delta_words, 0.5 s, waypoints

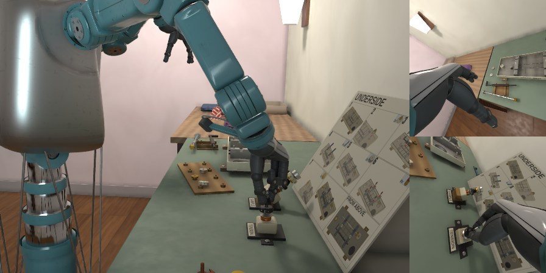R 130 254 691, 0 100 1, 76 0 65, 2, tips 16 34 124, 16 58 126, 6 44 67. L -95 -16 1360, 0 100 0, -72 0 -70, 96, tips 15 12 123, 21 -106 124, 4 -106 125. Base. Camera 332, 0 19 98, 100 -2 0

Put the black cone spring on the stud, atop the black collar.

R left 1 down 6 tipaway 0 open 1t500499500i500501500m500500501 L right 0 B500500500
